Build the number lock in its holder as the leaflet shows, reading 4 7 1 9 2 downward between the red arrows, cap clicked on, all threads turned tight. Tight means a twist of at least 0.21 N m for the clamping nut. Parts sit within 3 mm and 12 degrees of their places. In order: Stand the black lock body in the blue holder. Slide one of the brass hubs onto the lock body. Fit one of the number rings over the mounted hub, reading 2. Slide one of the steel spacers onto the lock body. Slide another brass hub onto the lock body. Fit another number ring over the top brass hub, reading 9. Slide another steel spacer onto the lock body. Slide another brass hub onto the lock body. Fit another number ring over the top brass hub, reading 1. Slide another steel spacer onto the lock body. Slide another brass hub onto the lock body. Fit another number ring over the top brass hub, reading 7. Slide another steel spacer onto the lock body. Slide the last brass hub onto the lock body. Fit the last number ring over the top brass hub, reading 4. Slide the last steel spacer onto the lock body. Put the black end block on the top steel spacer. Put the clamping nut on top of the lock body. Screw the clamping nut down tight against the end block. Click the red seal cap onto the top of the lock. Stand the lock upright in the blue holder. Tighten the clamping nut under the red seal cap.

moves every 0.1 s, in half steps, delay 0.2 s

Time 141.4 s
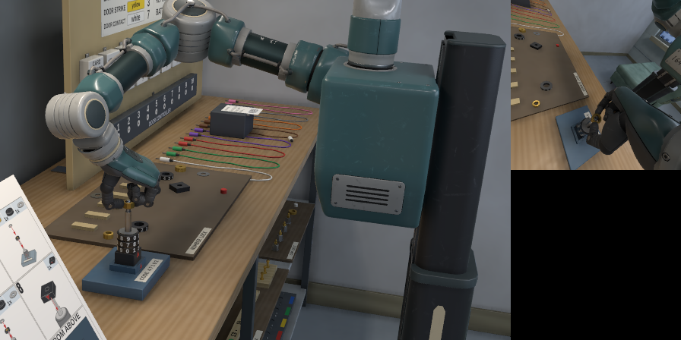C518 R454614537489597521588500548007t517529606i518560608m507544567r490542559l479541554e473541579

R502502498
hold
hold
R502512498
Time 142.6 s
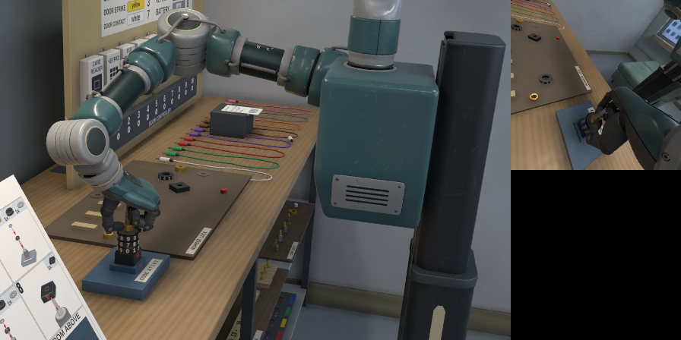C518 R454624537489597521588500548007t517529606i518560608m507544567r490542559l479541554e471547578

Rt500501499i500498499
hold
Ri500499500
Rt500499500i500501500
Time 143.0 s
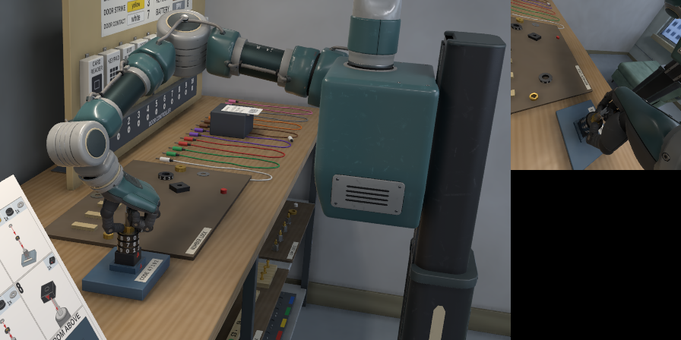C518 R454625537489597521588500548007t517530606i518560608m507544567r490542559l479541554e471547578

R502498498t500498500
Rt500497500i500502500
Rt499497500i499503500
Rt499495500i499507500m500500501r500500501l500500501
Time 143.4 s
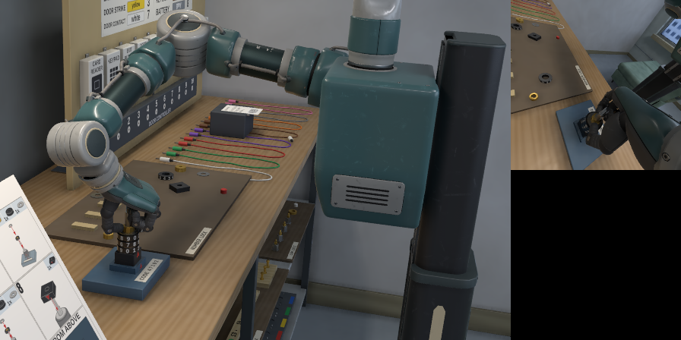C518 R454625537489597521588500548009t517528606i518562608m507544567r490542559l479541554e471547578

Rt498490502i499512500m500500504r500500502l500499502
Rt498489503i498513500m500500505l500499504
Rt499494501m500500505r500500502l501499503
Rt500498499r499500502l501499502
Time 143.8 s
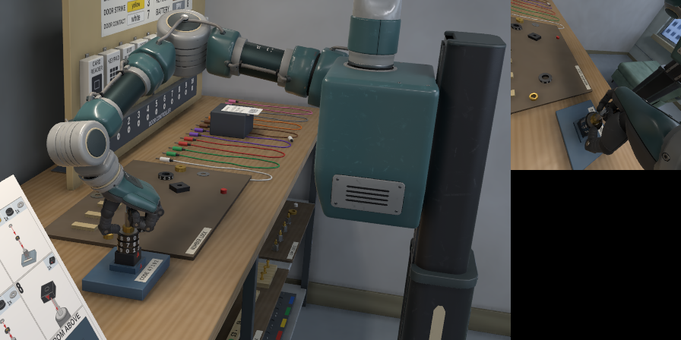C518 R454625537489597521588500548023t516519607i517572608m507543570r490542561l478540556e471547578

Rl500500502
Rm500500501r500500502
Rl500500501
R502494498
R502478498500504500500r500499501e502486500
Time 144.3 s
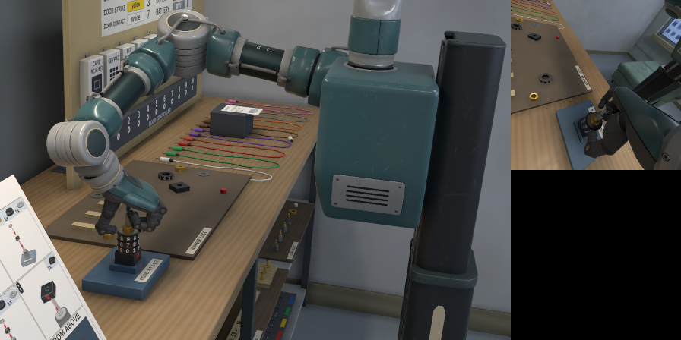C518 R454625537489597521588500548030t516516607i516578608m507543574r490542564l478539559e471547578

R502460498500512500500e506474504
R502446498500524500500r500499501
R500442500500532500500r500499501
R500446504500536500500
